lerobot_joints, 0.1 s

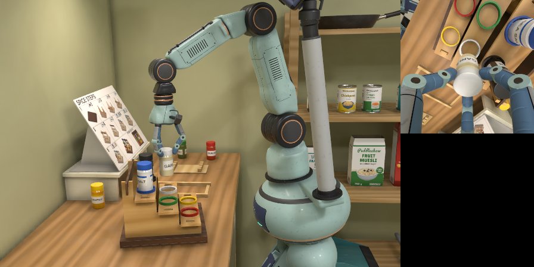R joints -11 1 112 -2 59 17, 379 75 1083, 0 0 -100, 100 -9 0, 38, tips 0 -26 146, 24 14 146, -24 14 146. Torso joints 270. Base. Camera 428 1373 1445, -12 -97 -23, -99 13 -3
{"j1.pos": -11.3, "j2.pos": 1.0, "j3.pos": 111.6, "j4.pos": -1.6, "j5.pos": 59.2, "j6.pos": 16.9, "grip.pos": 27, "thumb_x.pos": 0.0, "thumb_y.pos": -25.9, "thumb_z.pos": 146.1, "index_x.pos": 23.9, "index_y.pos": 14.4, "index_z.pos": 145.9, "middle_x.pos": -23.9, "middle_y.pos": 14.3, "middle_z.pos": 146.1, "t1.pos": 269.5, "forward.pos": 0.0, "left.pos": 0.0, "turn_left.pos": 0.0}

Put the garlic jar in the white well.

{"j1.pos": -13.0, "j2.pos": 3.3, "j3.pos": 113.3, "j4.pos": -1.4, "j5.pos": 55.5, "j6.pos": 17.1, "grip.pos": 17, "thumb_x.pos": 0.0, "thumb_y.pos": -13.7, "thumb_z.pos": 141.6, "index_x.pos": 7.1, "index_y.pos": 6.0, "index_z.pos": 138.9, "middle_x.pos": -8.0, "middle_y.pos": 5.3, "middle_z.pos": 139.5, "t1.pos": 269.6, "forward.pos": -0.2, "left.pos": 0.0, "turn_left.pos": 0.0}
